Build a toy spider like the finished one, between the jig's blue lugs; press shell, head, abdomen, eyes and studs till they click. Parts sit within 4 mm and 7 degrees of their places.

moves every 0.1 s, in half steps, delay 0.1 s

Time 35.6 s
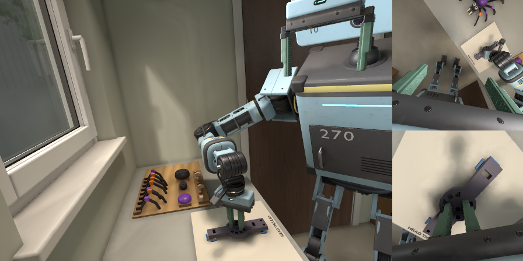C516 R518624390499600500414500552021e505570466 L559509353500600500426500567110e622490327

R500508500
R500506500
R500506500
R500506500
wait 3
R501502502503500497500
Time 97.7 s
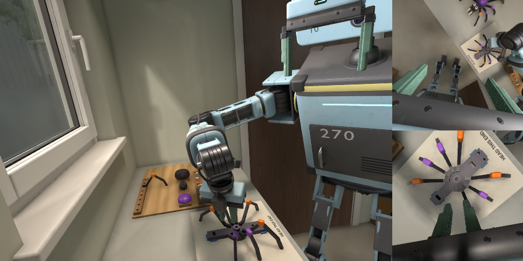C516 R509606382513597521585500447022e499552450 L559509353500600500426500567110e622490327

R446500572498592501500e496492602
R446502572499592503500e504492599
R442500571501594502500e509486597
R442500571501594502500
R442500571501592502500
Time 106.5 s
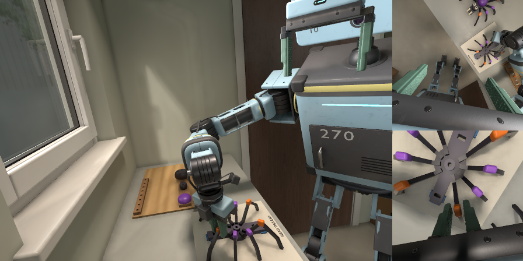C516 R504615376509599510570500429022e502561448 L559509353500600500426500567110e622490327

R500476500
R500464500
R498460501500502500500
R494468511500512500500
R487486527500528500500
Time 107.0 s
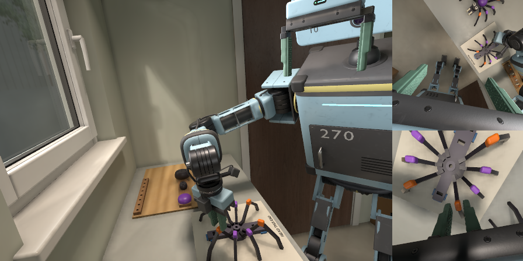C516 R504607377509599509569500427022e501557449 L559509353500600500426500567110e622490327

R476498550499550503500
R465500571497572503500
R458500587498588505512
R457502594500594504500e507476609
R455500594502596506524
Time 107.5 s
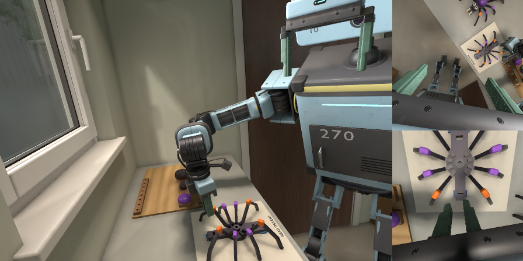C516 R495606395509600501513500401033e501555473 L559509353500600500426500567110e622490327

R453498595502596506500
R453500595502596506518
R453502595504596505500
R453504595506596504508
R453506597505594502500
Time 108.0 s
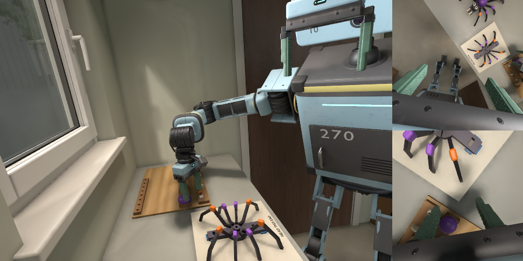C516 R482606421503600497428500430072e507546496 L559509353500600500426500567110e622490327

R461524588505584502500
R468550572505570502500
R478558549503548501500
R490546523503524501500
R497526508503508501500
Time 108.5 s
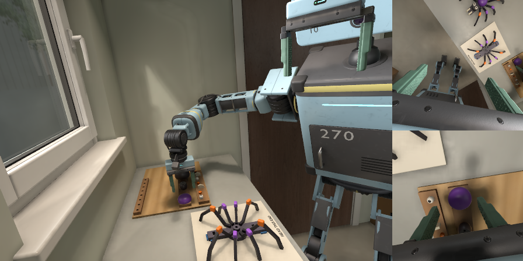C516 R473616441500600500401500487072e512543504 L559509353500600500426500567110e622490327

R498510501500502500500
hold
hold
hold
R500516500
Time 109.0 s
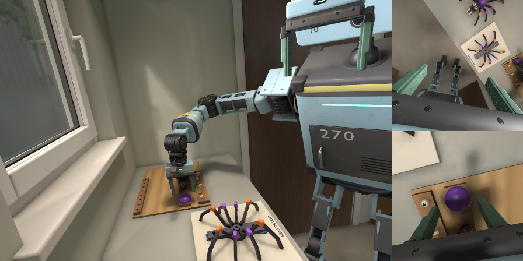C516 R473619441500600500401500489072e512544504 L559509353500600500426500567110e622490327

R500534500
R500544500
R500544500
R501528502
R500510500500500500460
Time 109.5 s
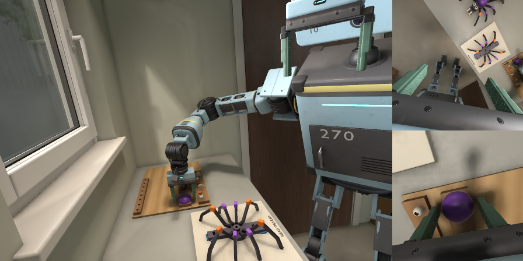C516 R473628441500600500401500489072e511547502 L559509353500600500426500567110e622490327

R498502501500500500460
R500500500500500500460
R500500500500500500460
R500498500500500500490
R500488500500500500490
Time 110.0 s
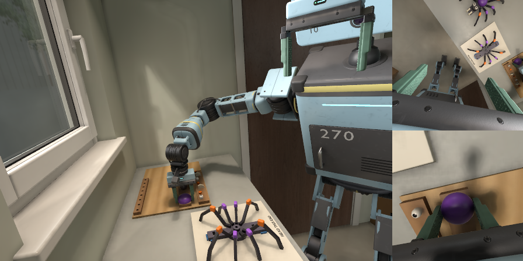C516 R473629441500600500401500489056e511547502 L559509353500600500426500567110e622490327

R500470500500500500490
R501438497
R504414494
R518414480
R536432459
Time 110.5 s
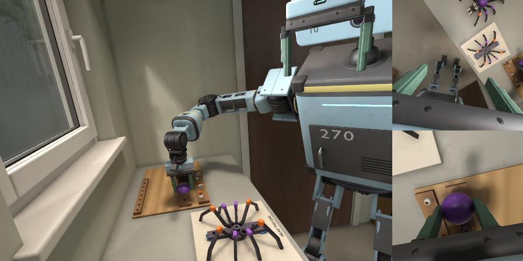C516 R475612439500600500401500489056e512542504 L559509354500600500426500567110e622490327

R558460433
R574486414e476518460
R580498407e472528444
R583498404e472540432
R588502404e473542423
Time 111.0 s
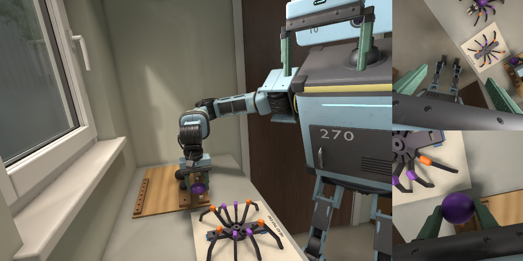C516 R494606416500600500401500489056e506549492 L559509353500600500426500567110e622490327

R586500405
R583500408
R575502416500498500500
R559506435
R539516457
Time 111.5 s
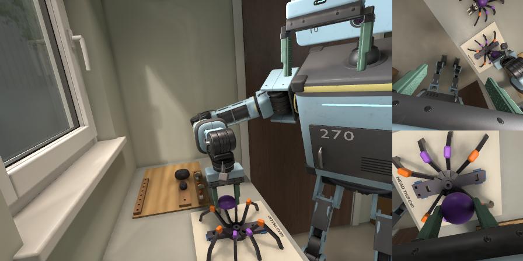C516 R515607393500600501401500489056e501559468 L559509353500600500426500567110e622490327

R520540480
R506560493
R502554499
R500534500
R500516500
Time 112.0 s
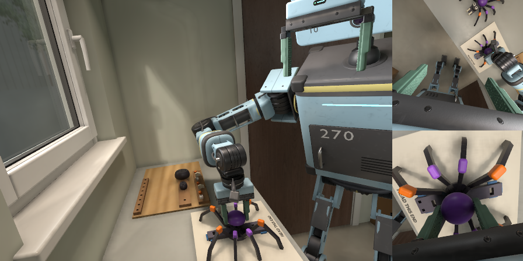C516 R518619390500600500401500489056e503565465 L559509353500600500426500567110e622490327

hold
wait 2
R500502500
R500506500
R497510499
R497510499e498496501
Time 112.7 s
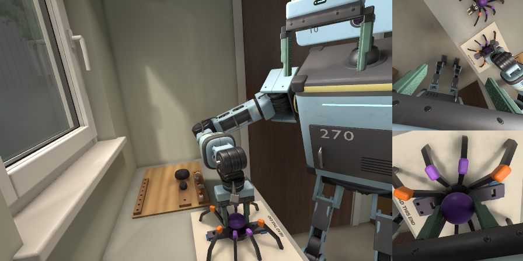C516 R518620390500600500401500489056e503566465 L559509353500600500426500567110e622490327

R500510500
R500510500
R500510500
R500506500
hold
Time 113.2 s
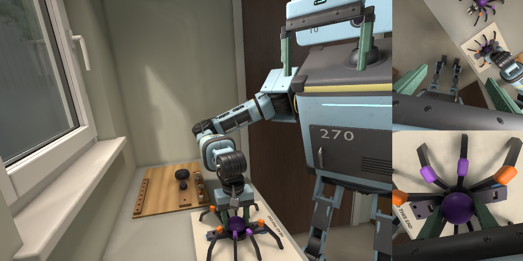C516 R517623390500600500401500489056e503566465 L559509353500600500426500567110e622490327

hold
R502506499
R503510501
R501512502
R501516502
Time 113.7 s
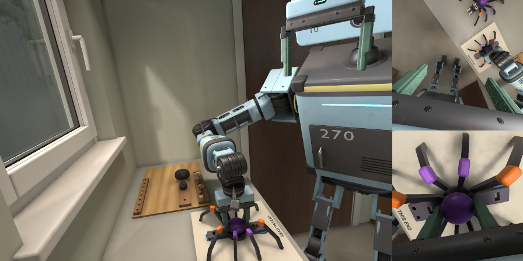C516 R518624390500600500401500489056e503566465 L559509353500600500426500567110e622490327

R501522502
R501526502
R501530502
R501536502
hold
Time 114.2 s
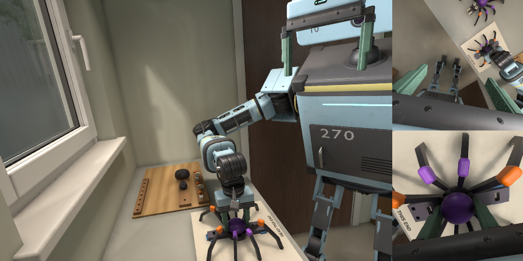C516 R518624390500600500401500489056e504567465 L559509354500600500426500567110e622490327

hold
hold
R501518502
R501504502500500500510
R500500500
R500496500500500500500
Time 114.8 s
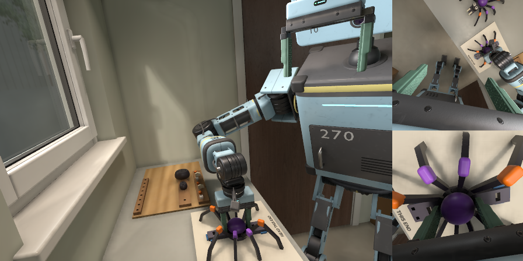C516 R518625390500600500401500489066e503567465 L559509353500600500426500567110e622490327

hold
R500498500
R497488499
R498472501
R500444500
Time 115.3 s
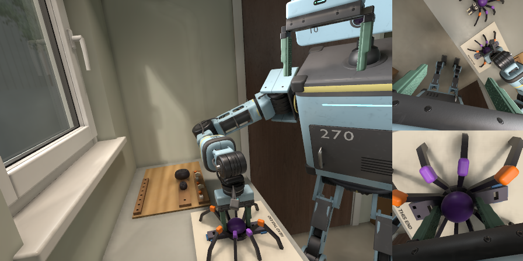C516 R517621390500600500401500489066e503565466 L559509353500600500426500567110e622490327

R500424500
R497432503500504500500
R492454514500508500500
R477478535497522499500
R461494560496538500500
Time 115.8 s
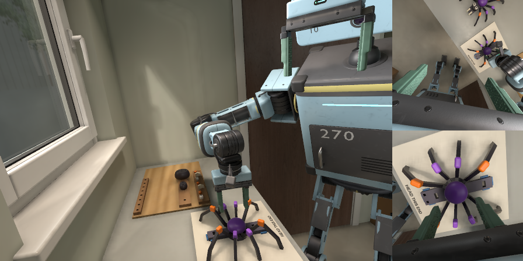C516 R515606394500600499400500497066e502559470 L559509353500600500426500567110e622490327

R448502582492550501500
R438500596490560502496
R434500602490564502500
R432500603491566504500
R434500602493564505500
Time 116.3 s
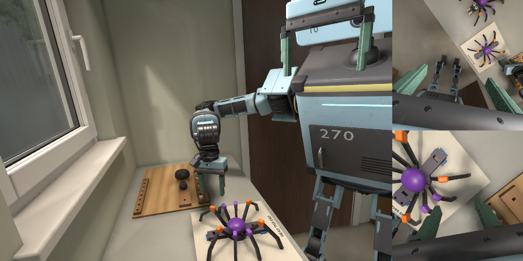C516 R498606420495599491414500551062e510545501 L559509354500600500426500567110e622490327

R432500603494564507494
R430500604494564507500
R431502605495564508500e547448551
R433506605497564510500e544458543
R435512600497562510500e535464530
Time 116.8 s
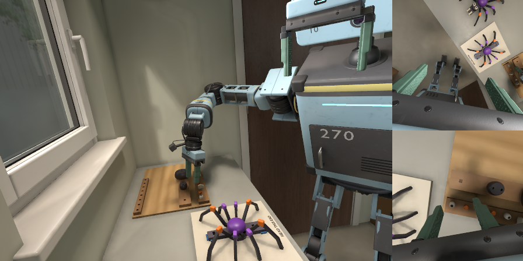C516 R479607449482598492460500592056e523529517 L559509353500600500426500567110e622490327

R448534584498550507500e518480514
R461552562498536505500e503498503
R477548536500520504500e494508496
R490532514501508502500
R498516501
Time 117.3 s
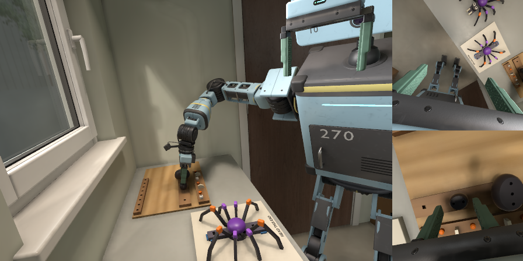C516 R470617463476597497489500599056e524527519 L559509354500600500426500567110e622490327

hold
R500500500
hold
R500502500
R499514498
R499528498
R500540500
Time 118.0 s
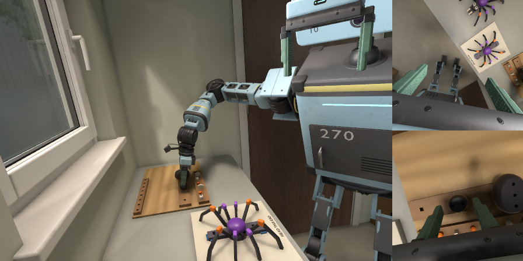C516 R470620463476597497489500599056e523529518 L559509353500600500426500567110e622490327

R501542502
R500528500
R500508500500500500460
R500500500500500500460
R500500500500500500460
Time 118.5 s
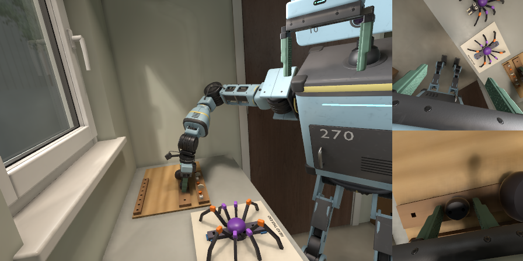C516 R470627463476597497489500599047e521531516 L559509353500600500426500567110e622490327

R500500500500500500460
R500498500500500500490
R500486500500500500490
R499470498500500500490
R503438497
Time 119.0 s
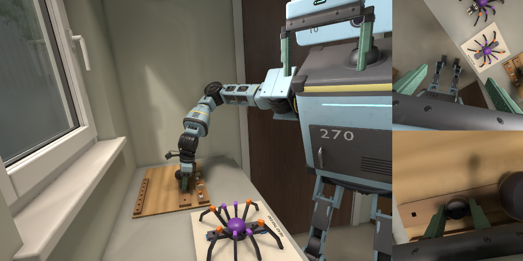C516 R470625463476597497489500599042e522530517 L559509353500600500426500567110e622490327

R509414490
R525420469
R544440447
R561468425
R577492409
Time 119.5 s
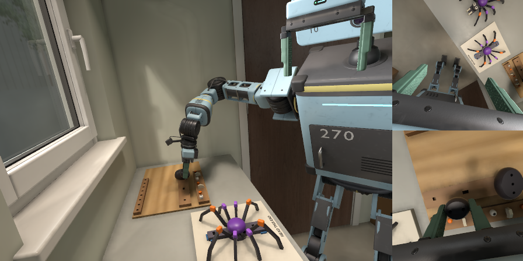C516 R477606455476597497489500599042e524526518 L559509353500600500426500567110e622490327

R584500401
R585500403
R584500401
R583502402
R583500402e449584400
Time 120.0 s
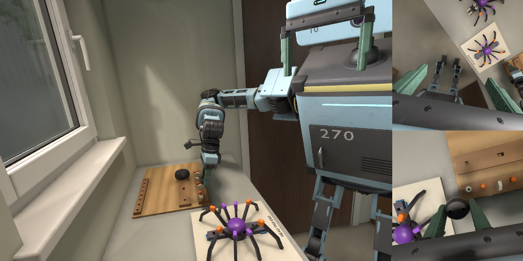C516 R500606428476597497489500599042e511545503 L559509353500600500426500567110e622490327

R584500401e453578383
R584500401500498500500e464574366
R583500404e478570358
R575500411e487546366
R564502426e491510386
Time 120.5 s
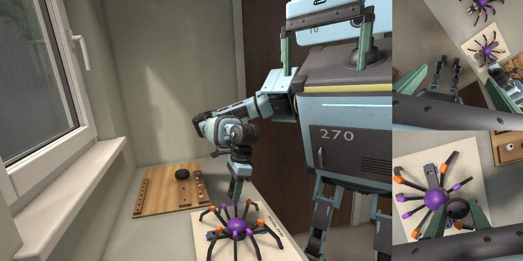C516 R523606401476597497489500599042e502563467 L559509353500600500426500567110e622490327

R544510451e494492423
R523522476e499500464
R508546493e506518493
R502566499e510528509
R500556500e510522509
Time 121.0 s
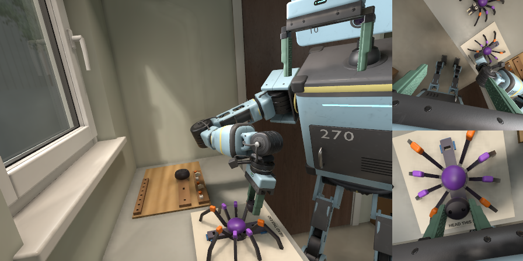C516 R531613392476597497489500599042e503566457 L559509353500600500426500567110e622490327

R500536500
hold
R500504500
hold
hold
R500502500
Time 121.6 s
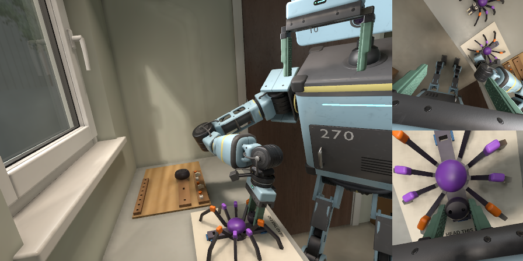C516 R531620391476597497489500599042e504568458 L559509353500600500426500567110e622490327

R498506501
R497510499500502500500
R500510500
R500510500
R500510500
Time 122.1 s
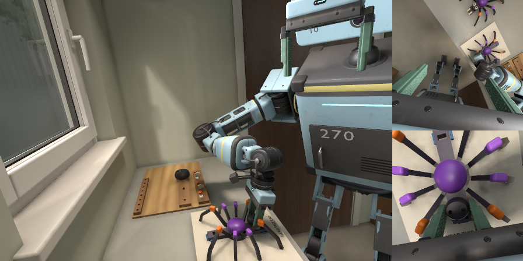C516 R531623391476597497490500599042e504569458 L559509353500600500426500567110e622490327

R500508500
hold
hold
R498512501
R498516501
R498520501
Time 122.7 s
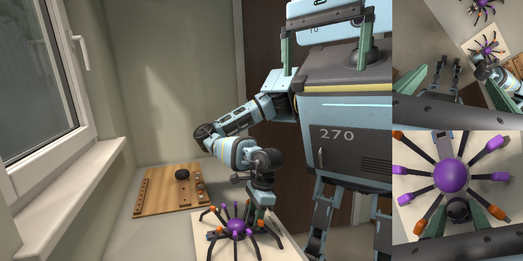C516 R531623391476597497490500599042e504569458 L559509354500600500426500567110e622490327

R498524501
R498528501
R498532501
R496538501
R496534501
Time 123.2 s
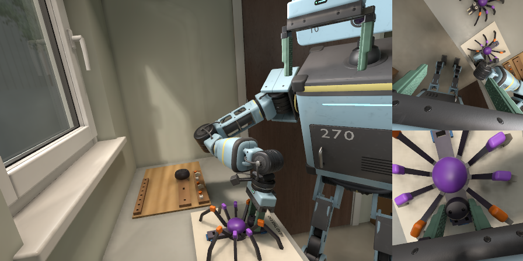C516 R531625391475597497490501599042e505570458 L559509354500600500426500567110e622490327

hold
R496536501
hold
hold
R498518501
R498504501501500497510
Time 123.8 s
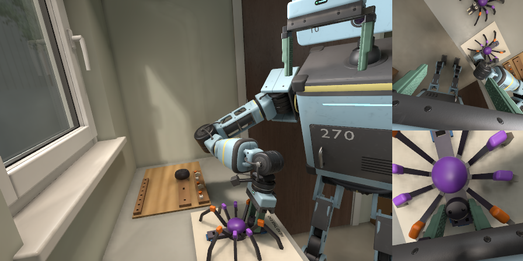C516 R531625391475597496490501599042e505570459 L559509354500600500426500567110e622490327

R500500500501500497505
R500496500
R500484500
R500468500e492482495
R500440500e488470490
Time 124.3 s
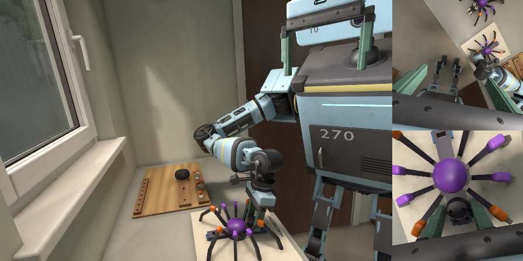C516 R531621391476597497490501599047e504568458 L559509353500600500426500567110e622490327

R498418501e488464490
R498428501
R496452506
R484478525503500497500
R468496546502500493500
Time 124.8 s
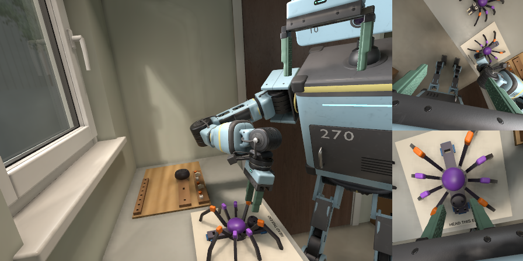C516 R529606394477597497489500599047e501561460 L559509353500600500426500567110e622490327

R451502574500500489500
R439502594501500487503
R433502605502500484500
R431500605502500484507
R429500606502500484500
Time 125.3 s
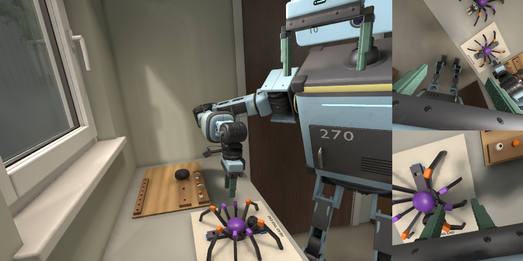C516 R513606419489599499489500599055e507547495 L559509354500600500426500567110e622490327

R428502609502500484506
R428500609502500484500
R429500606503500486506
R429502606503500486500e544462548
R429502606502500484504e534476534
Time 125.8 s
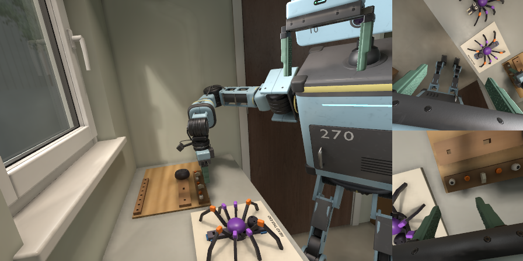C516 R493606449505600501490500599067e521531516 L559509353500600500426500567110e622490327

R429500606501500485500e526484524
R430500608503498486500
R430500608503498486500
R432502603503500486500
R444518588504500488500
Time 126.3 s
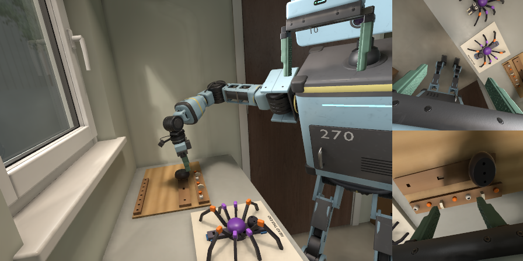C516 R474606478519598501490501599071e524529519 L559509353500600500426500567110e622490327

R457536566503498490500
R474538538502498495500
R489532517
R497518503
hold
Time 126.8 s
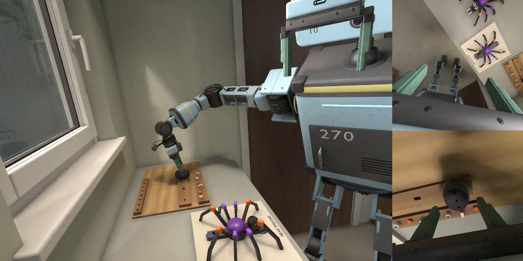C516 R468614488524597503489500599071e520533515 L559509353500600500426500567110e622490327

hold
hold
R502508499
R504518500
R504530500
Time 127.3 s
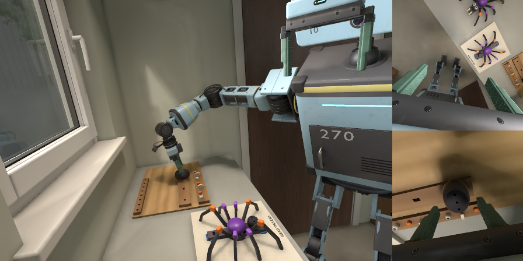C516 R468616488524597503489500599071e520533515 L559509353500600500426500567110e622490327

R502540499
R500542500500502500500
R500538500
R499522498
R500508500500500500460
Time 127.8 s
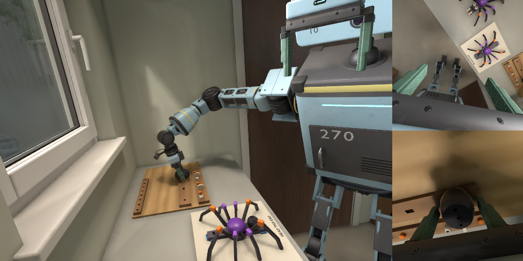C516 R468625488524597503490500599071e518537513 L559509353500600500426500567110e622490327

R501502502500500500460
R500500500500500500460
R500500500500500500490
R500498500500500500490
R500488500500500500490
R500472500
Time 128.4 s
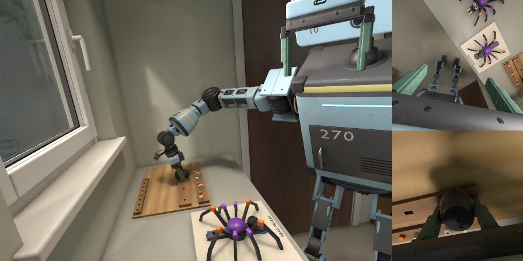C516 R468625488524597503490500599055e518536513 L559509353500600500426500567110e622490327

R501442497
R503416490
R509410469
R517420442
R526448415
